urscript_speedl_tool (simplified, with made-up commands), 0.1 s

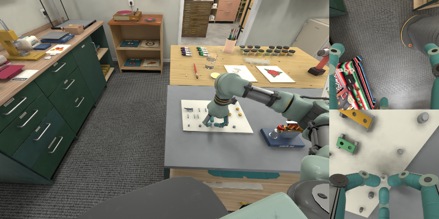R 233 536 432, 0 100 0, -4 0 -100, 14, tips 0 -16 132, 13 8 133, -13 7 132. L -518 169 77, 0 100 0, 95 0 31, 142, tips 0 82 147, 71 -41 147, -71 -41 147. Base. Head -18 45. Camera 566, 0 71 70, 100 0 0

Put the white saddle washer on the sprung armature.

right: speedl(in_tool([-0.002, 0.001, 0.029, 0.00, 0.00, 0.00]), a=5)
right: rq_move(229)
right: set_thumb([0.000, 0.000, 0.000])
right: set_index([0.000, 0.000, 0.000])
right: set_middle([0.000, 0.000, 0.000])
left: speedl(in_tool([0.000, 0.000, 0.000, 0.00, 0.00, 0.00]), a=5)
left: rq_move(0)
left: set_thumb([0.000, 0.000, 0.000])
left: set_index([0.000, 0.000, 0.000])
left: set_middle([0.000, 0.000, 0.000])
set_base([0.000, 0.000, 0.00])
set_head([0.00, 0.00])
